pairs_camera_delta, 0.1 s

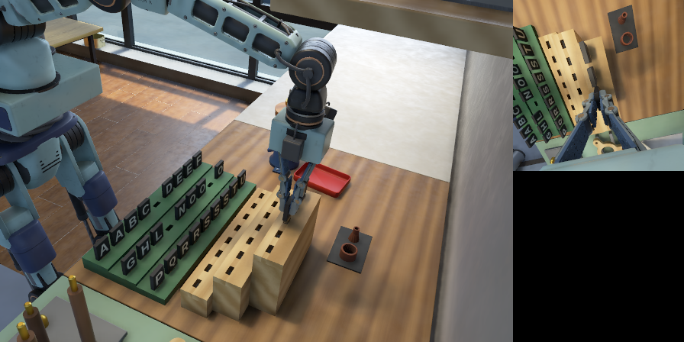R 65 60 818, -8 81 59, 90 31 -29, 8. Base. Camera 714, 7 -81 -58

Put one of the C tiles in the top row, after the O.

position x=-1 y=+9 z=+6 rotation rx=-0.1 ry=+0.1 rz=-0.1 grip=-8
